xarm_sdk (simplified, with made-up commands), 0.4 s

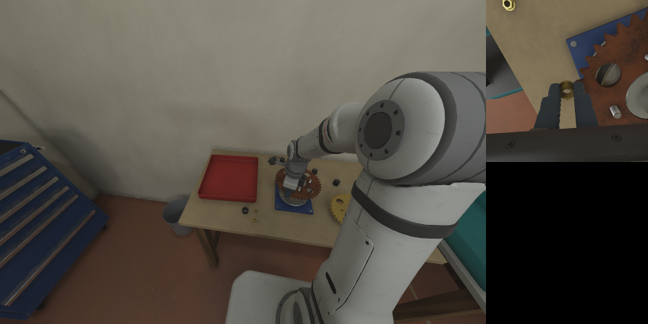R 446 54 155, 1 0 -100, 97 -25 1, 14. Base. Head 10 42. Camera 6 165 703, 73 13 -67, 18 -98 0
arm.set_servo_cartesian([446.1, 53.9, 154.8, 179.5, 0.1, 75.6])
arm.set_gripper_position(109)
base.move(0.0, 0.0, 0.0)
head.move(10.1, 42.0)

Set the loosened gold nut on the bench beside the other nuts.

arm.set_servo_cartesian([396.4, 105.3, 86.9, 179.9, -0.3, 30.0])
arm.set_gripper_position(0)
base.move(-0.1, 0.0, 0.0)
head.move(10.0, 42.0)
